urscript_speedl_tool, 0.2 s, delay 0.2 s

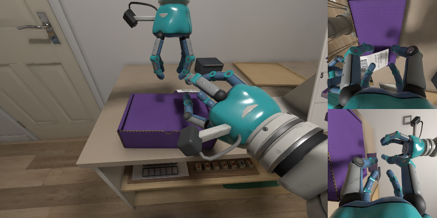R 64 123 197, -39 11 91, 68 -63 37, 33, tips 0 -23 123, 23 0 123, 0 23 123, -23 0 123. L 18 125 287, 0 99 -13, -71 9 70, 53, tips 0 33 123, 33 0 123, 0 -33 123, -33 0 123. Base. Head 0 41. Camera 305, 0 66 75, 100 0 0

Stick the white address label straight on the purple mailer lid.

speedl(in_tool([0.027, -0.031, -0.002, 0.00, 0.02, -0.01]), a=5) # right
rq_move(189) # right
set_thumb([0.000, 0.000, 0.000]) # right
set_index([0.000, 0.000, 0.000]) # right
set_middle([0.000, 0.000, 0.000]) # right
set_ring([0.005, 0.000, 0.000]) # right
speedl(in_tool([0.000, 0.000, 0.000, 0.00, 0.00, 0.00]), a=5) # left
rq_move(147) # left
set_thumb([0.000, 0.000, 0.000]) # left
set_index([0.000, 0.000, 0.000]) # left
set_middle([0.000, 0.000, 0.000]) # left
set_ring([0.000, 0.000, 0.000]) # left
set_base([0.000, 0.000, 0.00])
set_head([0.00, 0.00])
